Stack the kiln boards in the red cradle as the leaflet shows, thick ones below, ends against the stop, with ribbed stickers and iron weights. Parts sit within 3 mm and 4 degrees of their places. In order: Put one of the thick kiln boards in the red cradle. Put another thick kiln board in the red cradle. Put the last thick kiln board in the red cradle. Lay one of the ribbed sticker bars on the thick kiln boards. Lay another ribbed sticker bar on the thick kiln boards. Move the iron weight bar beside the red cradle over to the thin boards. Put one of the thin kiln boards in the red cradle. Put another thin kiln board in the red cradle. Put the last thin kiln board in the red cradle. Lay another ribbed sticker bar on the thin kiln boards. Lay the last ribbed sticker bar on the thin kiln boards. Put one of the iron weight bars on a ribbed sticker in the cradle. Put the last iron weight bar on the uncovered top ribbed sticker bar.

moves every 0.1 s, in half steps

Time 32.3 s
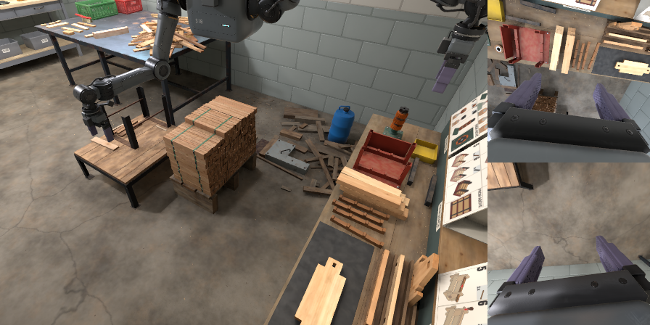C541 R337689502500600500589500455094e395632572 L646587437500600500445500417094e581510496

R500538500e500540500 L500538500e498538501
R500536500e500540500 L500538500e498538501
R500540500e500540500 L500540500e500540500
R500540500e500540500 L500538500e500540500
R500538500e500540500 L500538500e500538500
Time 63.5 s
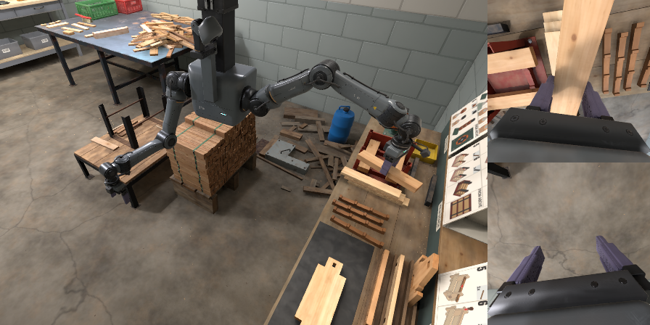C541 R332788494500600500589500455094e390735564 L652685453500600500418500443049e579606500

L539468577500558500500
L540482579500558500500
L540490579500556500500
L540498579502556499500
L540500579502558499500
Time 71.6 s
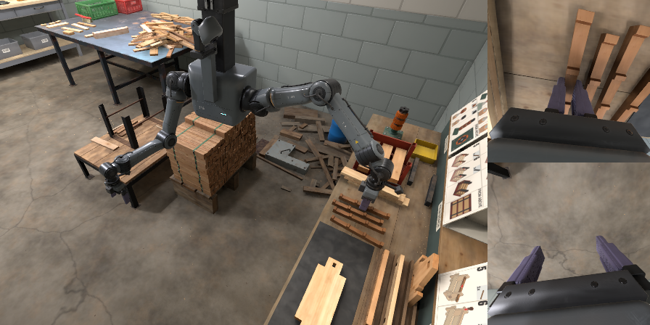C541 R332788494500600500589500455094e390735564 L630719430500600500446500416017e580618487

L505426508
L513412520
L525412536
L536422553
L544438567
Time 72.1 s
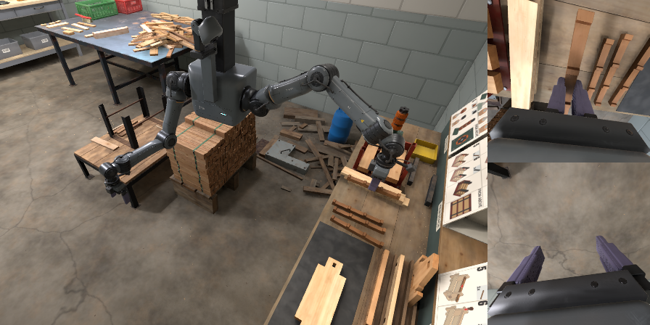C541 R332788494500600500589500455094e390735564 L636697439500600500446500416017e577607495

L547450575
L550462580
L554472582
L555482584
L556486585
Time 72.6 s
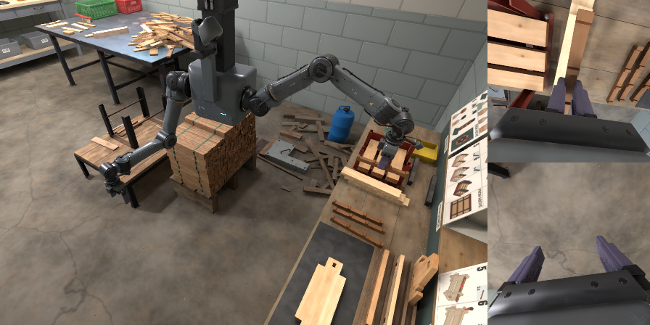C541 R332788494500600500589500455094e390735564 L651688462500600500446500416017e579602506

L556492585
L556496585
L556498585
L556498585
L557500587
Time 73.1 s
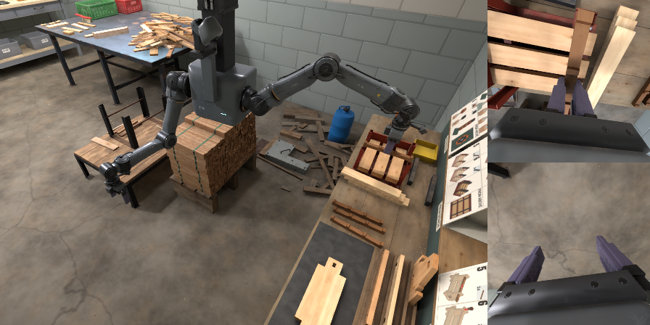C541 R332788494500600500589500455094e390735564 L666687485500600500446500416017e585604515

L554502586
L556500585
L556498585
L556500585
L554500582
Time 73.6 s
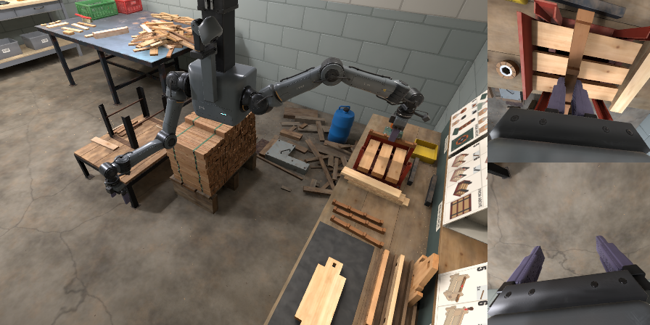C541 R332788494500600500589500455094e390735564 L681687509499600500446500416017e593612523

L541502566
L529500546
L515500521
L506500506
L500500500
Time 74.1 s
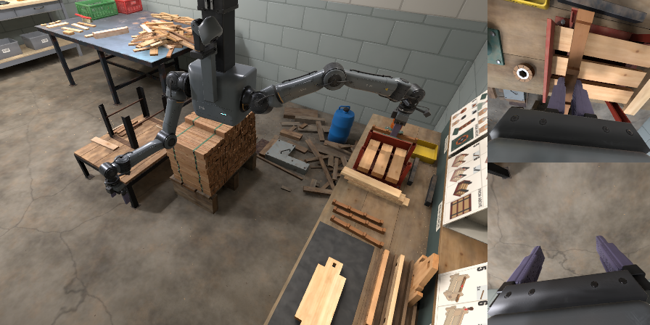C541 R332788494500600500589500455094e390735564 L687688518500600500446500416017e598619527

hold
hold
L502508499
L502518499
L502524499
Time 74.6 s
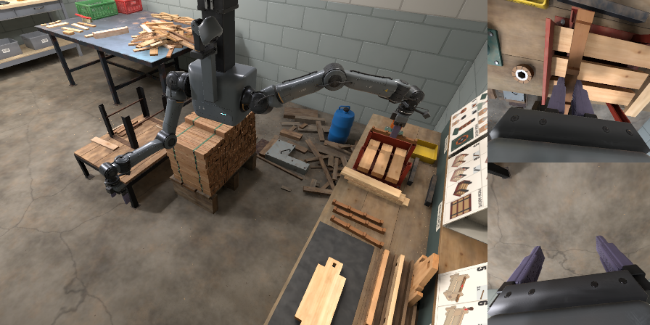C541 R332788494500600500589500455094e390735564 L687690517500600500446500416017e598619527

L500526500
L500540500
L500552500
L500560500
L500558500
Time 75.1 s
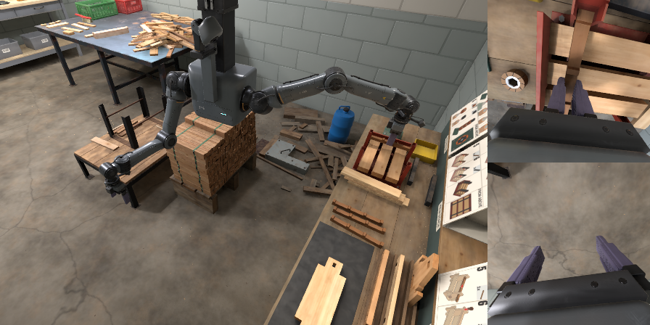C541 R332788494500600500589500455094e390735564 L687703518500600500446500416017e600623527

L500548500
L500534500
L500518500
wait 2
L500500500500500500515
L500500500500500500513
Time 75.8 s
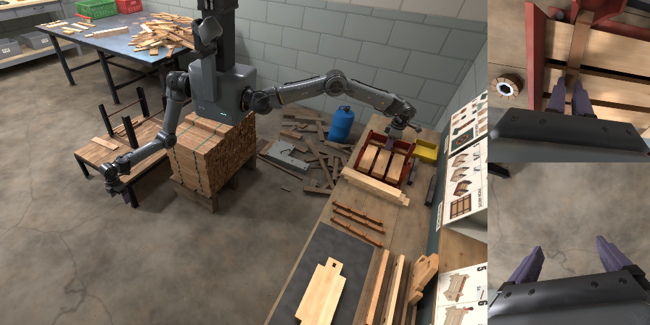C541 R332788494500600500589500455094e390735564 L687709518500600500446500416017e602627527

hold
hold
hold
hold
L500486500
L500462500
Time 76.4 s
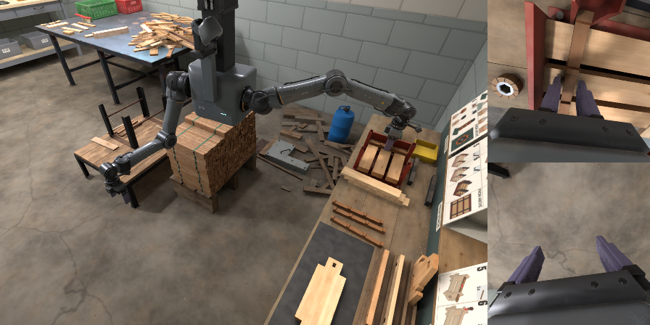C541 R332788494500600500589500455094e390735564 L687708517500600500446500416030e601626527

L494444487
L480436465
L466446441
L453468421
L445488409
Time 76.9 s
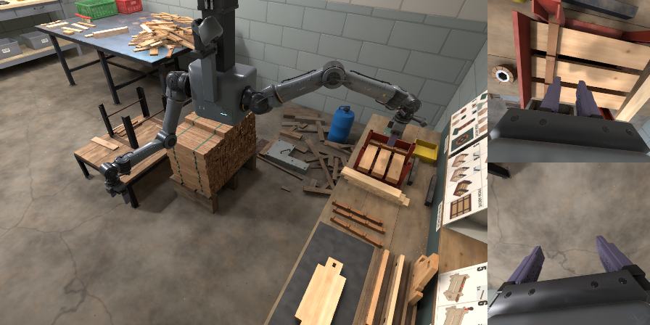C541 R332788494500600500589500455094e390735564 L680695506500600500446500416030e595615523

L444496407
L445498409498500501495
L445498409
L444500407
L444500407500500500505
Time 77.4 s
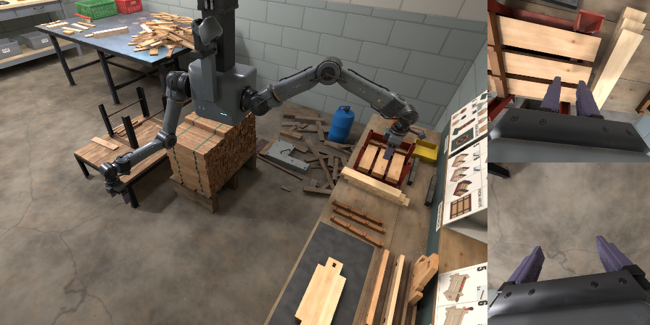C541 R332788494500600500589500455094e390735564 L665694480500600500446500416026e587607514

L444500407
L445500409
L445502409
L447502408
L445504409
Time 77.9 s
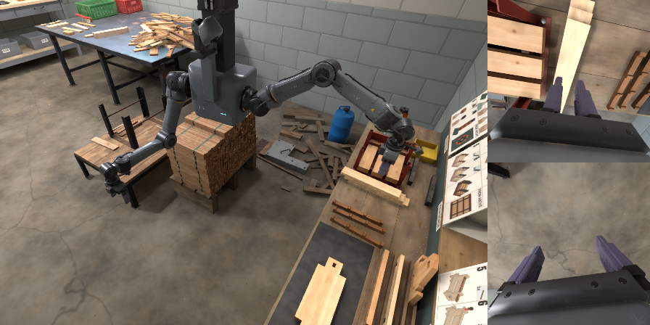C541 R332788494500600500589500455094e390735564 L650694455500600500446500416025e582606503

L445506409
L446510406
L445512409500502500500
L446520411
L448530413
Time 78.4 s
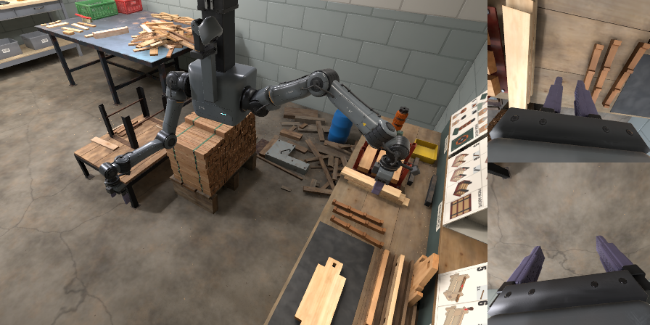C541 R332788494500600500589500455094e390735564 L635697430500600500446501416025e576611490

L458536429
L475538457
L487530480
L496514493
hold
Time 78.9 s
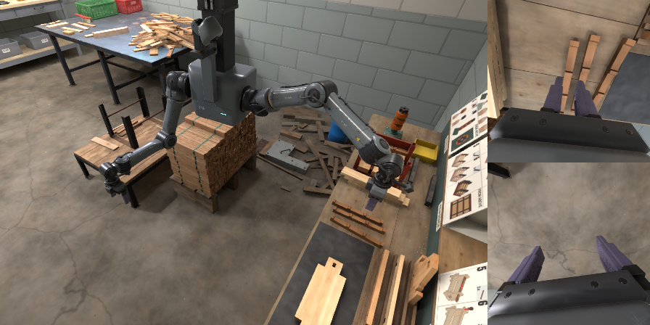C541 R332788494500600500589500455094e390735564 L628705419500600500446500416025e575617482

hold
hold
L476514515
L456532528
L464542525
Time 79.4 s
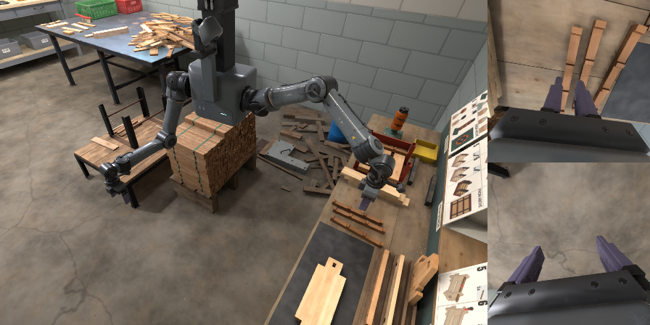C541 R332788494500600500589500455094e390735564 L622710422500600500446500416025e575614485

L482546513e503502501
L493542504
L498536501
L500534500
L501532502
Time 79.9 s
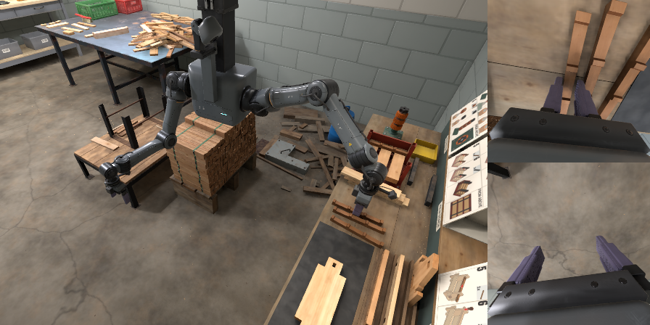C541 R332788494500600500589500455094e390734564 L621721423500600500446500416025e576617484

L500518500
hold
hold
L500500500
L500500500500500500475
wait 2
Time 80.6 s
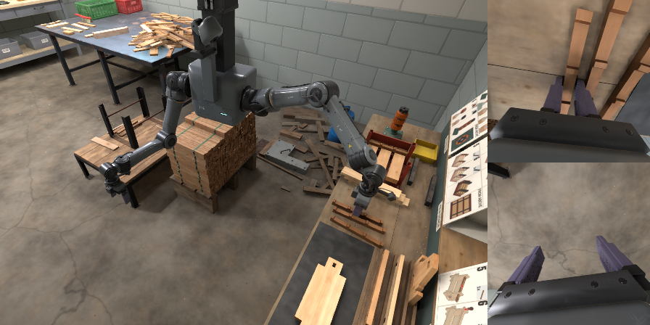C541 R332788494500600500589500455094e390734564 L621722423500600500446500416019e577618484

hold
L500496500
L500476500
L501452502
L508426509
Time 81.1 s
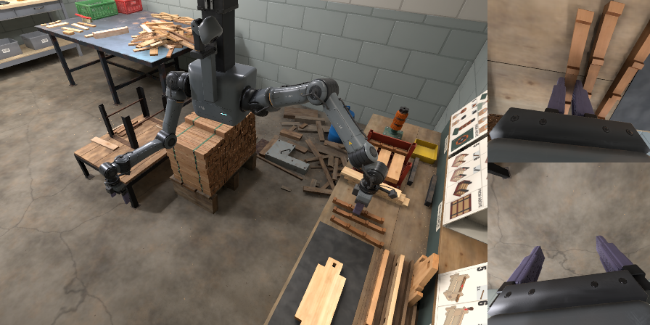C541 R332788494500600500589500455094e390734564 L621717423500600500446500416017e576615485

L518412522
L530414540
L542426556
L550442568
L554454575
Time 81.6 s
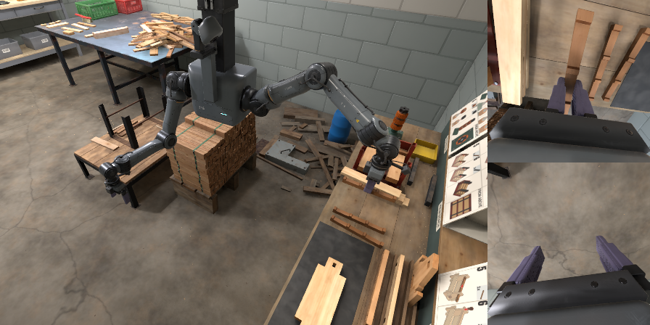C541 R332788494500600500589500455094e390734564 L630696436500600500446500416017e575604496

L558464577
L559472579
L560478580500498500500
L561484582
L561488582
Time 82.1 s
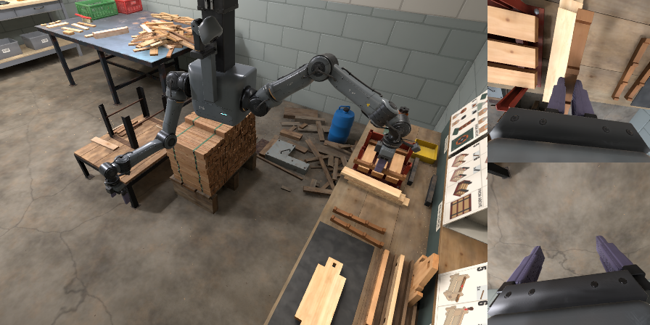C541 R332788494500600500589500455094e390734564 L646689458500600500446500416017e578601506

L562492584
L562496584
L559498579
L547498563
L532498544
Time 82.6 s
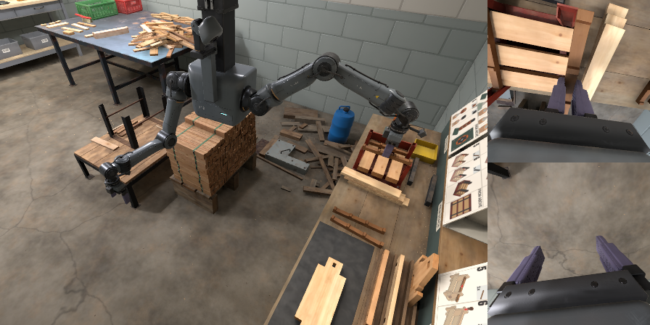C541 R332788494500600500589500455094e390734564 L662687479500600500446499416017e584603514

L517500523
hold
hold
hold
L502508499
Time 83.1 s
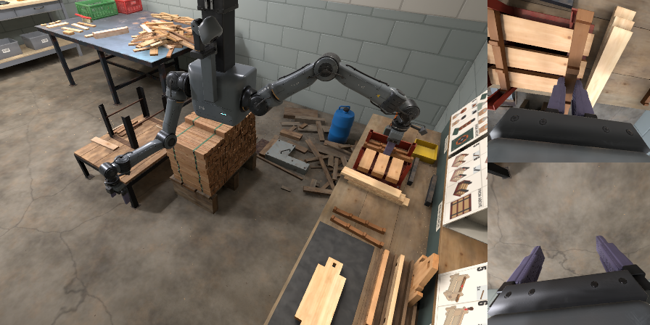C541 R332788494500600500589500455094e390734564 L664687482500600500446500416017e585604515

L502518499
L500524500
L500526500
L500540500
L500554500
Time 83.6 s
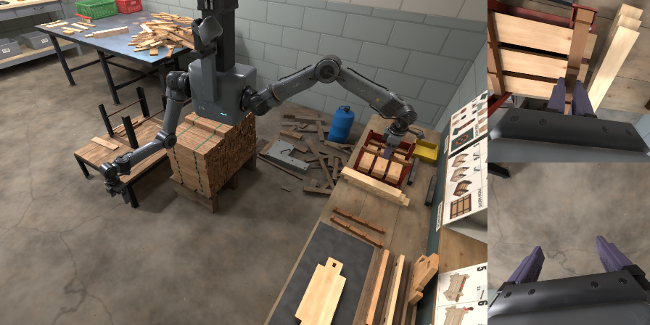C541 R332788494500600500589500455094e390734564 L664695482500600500446500416017e587606515

L497560499
L500556500
L500548500
L500534500
L500518500
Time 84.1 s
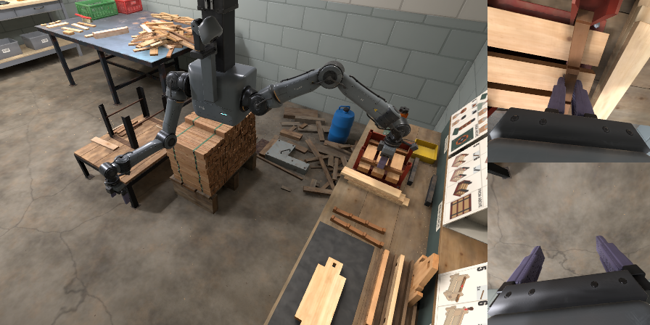C541 R332788494500600500589500455094e390734564 L664709482500600500446500416017e591612514

hold
hold
L500502500500500500514
L500502500500500500513
hold
hold
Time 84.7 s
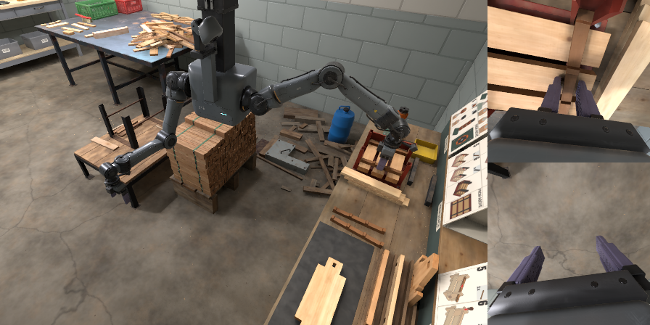C541 R332788494500600500589500455094e390734564 L664709482500600500446500416031e591612514

hold
hold
L500486500
L500464500
L507446500499492498500
L518438503497482495500
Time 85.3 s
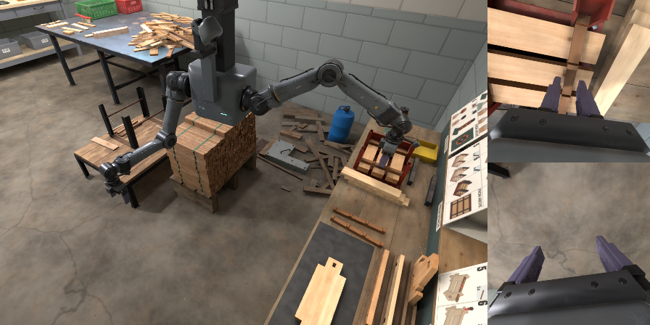C541 R332788494500600500589500455094e390734564 L665703482501600500448500414030e590609515

L531448504492470491500
L541472505491458489500
L547490508490450488500
L549496507489448486500
L549498507489450486500
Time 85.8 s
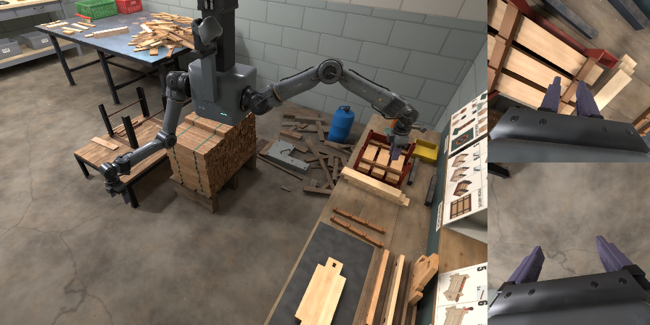C541 R332788494500600500589500455094e390734564 L676695483513599493486495401030e591610520

L549500507490450488500
L550500509489450486500
L549500510489450486500
L549500510489450486500
L550498511489450486500
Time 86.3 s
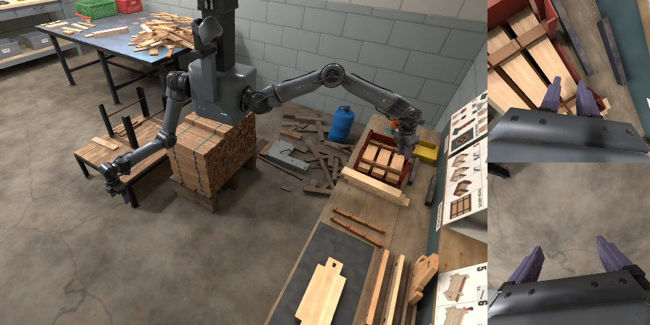C541 R332788494500600500589500455094e390734564 L689695486529596493532483407030e596616521

L550498511489450486500
L549498510489450486500
L549500510490450488500
L550498511490450488500
L541498509490456488500
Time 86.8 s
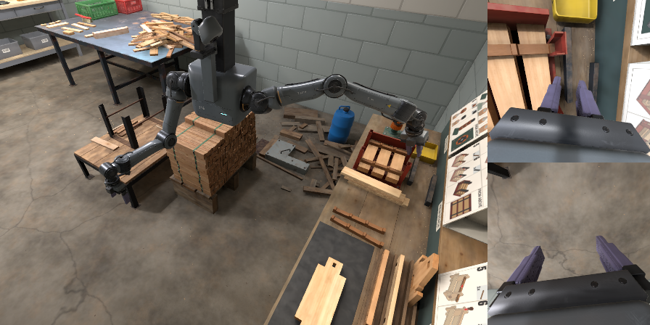C541 R332788494500600500589500455094e390734564 L703694489542591500568469434030e600627516

L530498507494466490500
L518500505496480493500
hold
L503500501
hold
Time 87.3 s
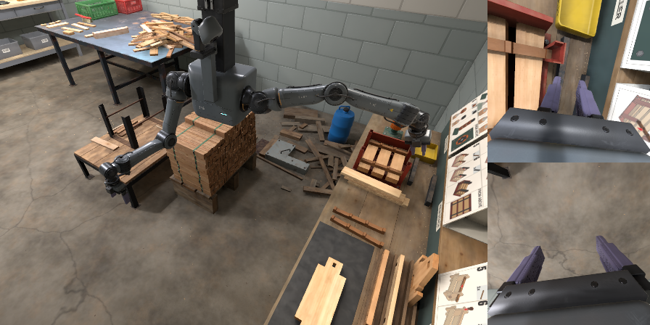C541 R332788494500600500589500455094e390734564 L707694490546589504576463448030e601632513

L500500500
L492510491
L476530477
L474554469
L487572472
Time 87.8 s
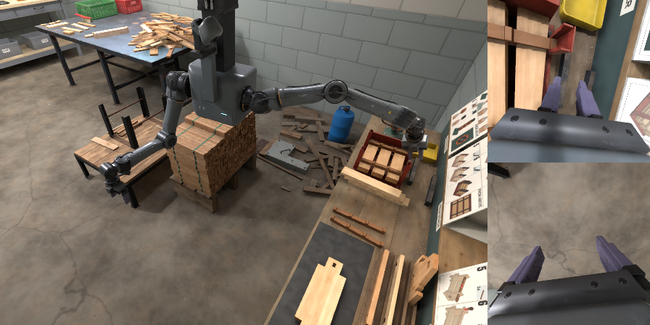C541 R332788494500600500589500455094e390734564 L704700486546589504576462447030e601631514

L503572482501502502500
L514552492
L516536499
L517530501
L515528502
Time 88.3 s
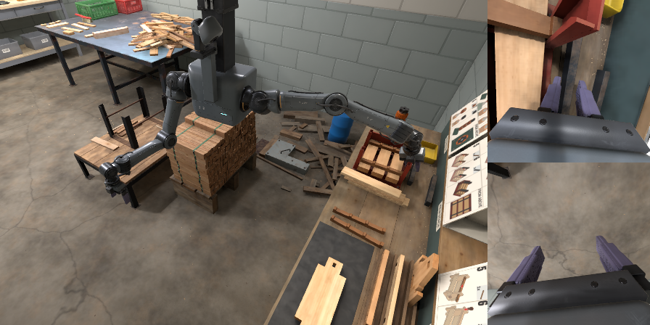C541 R332788494500600500589500455094e390734564 L707715484546589504576463447030e602644509

L514528500
L512520500
hold
hold
L500500500
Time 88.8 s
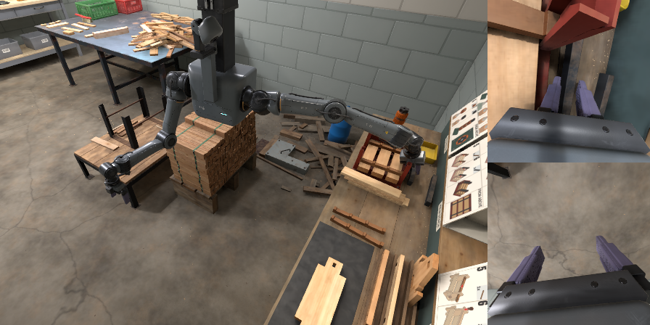C541 R332788494500600500589500455094e390734564 L709719484546589504576463447030e602650507

hold
L500502500500500500470
L500500500
hold
hold
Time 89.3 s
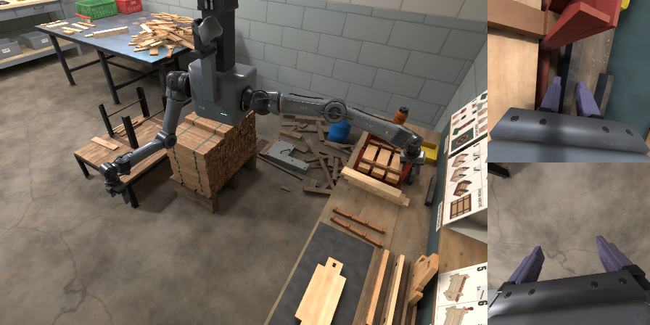C541 R332788494500600500589500455094e390734564 L709719484546589504576463447027e602650507

hold
hold
hold
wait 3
L498482501
L498456501e497468502
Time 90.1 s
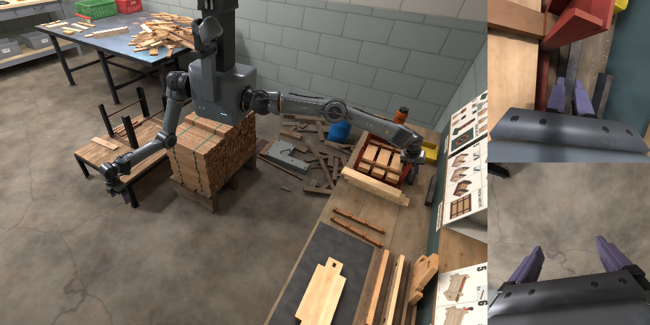C541 R332788494500600500589500455094e390735564 L708718484545589504576464446018e602649507

L506416501e494454501
L509388499e491454496
L505380497501502497500e488450496
L494386494501506497500e487448499
L478396488503514498500e481428507
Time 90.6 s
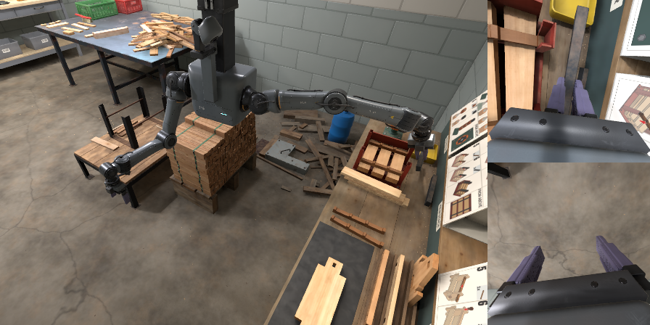C541 R332788494500600500589500455094e390734564 L707692483545589503575464445018e600637507

L464406480506522499500e474408514
L454424475509530499500e469402522
L449446471510534501500e468414527
L443468470510534501500e469428529
L443482470510534501500e470440528
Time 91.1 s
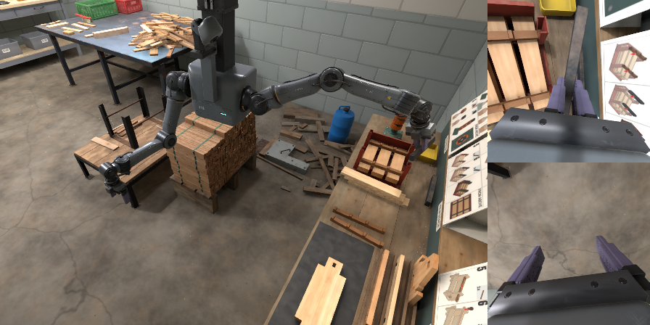C541 R332788494500600500589500455094e390734564 L694677477544590498557470424018e592614513

L443490470508534502500e473448524
L444490471508534502500e473454521
L443492470510534501500e473460517
L443494470510534501500e472464513
L443494470508534502500e474468511
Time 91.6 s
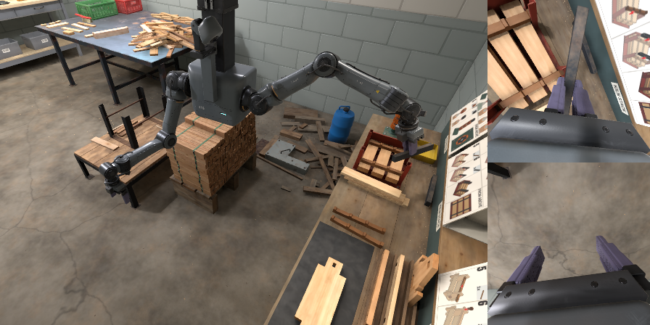C541 R332788494500600500589500455094e390734564 L678676468541591492529478407018e585603518

L444494471507534500500e473470510
L443496470509534499500e474472507
L443498472510534501500e476476503
L441500471508534502500e478478502
L441504471508532502500e478480499
